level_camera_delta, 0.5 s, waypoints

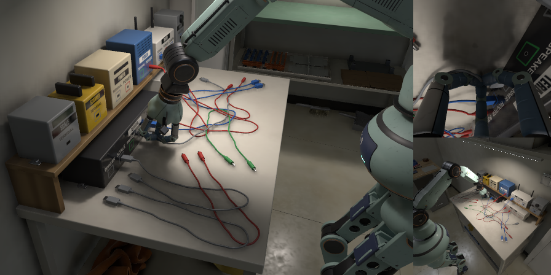R -117 546 839, -28 95 17, -85 -32 43, 0, tips 0 -4 131, 7 3 132, -7 2 131. Base. Camera 565, 2 54 84, 100 -4 0

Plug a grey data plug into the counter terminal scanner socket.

R490502502500500500527t500522480i471484466m527487469
